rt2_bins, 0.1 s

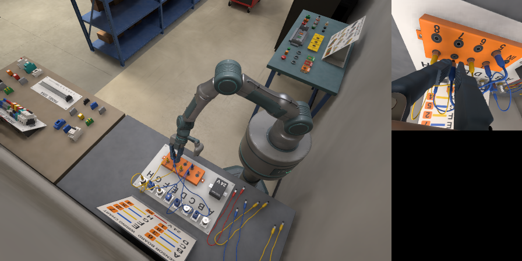R -58 -560 89, 40 -29 -87, 72 69 10, 12. Base. Camera 493 -655 1254, -52 18 -84, 25 97 5

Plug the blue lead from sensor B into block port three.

0 128 128 128 128 128 128 254 128 128 128
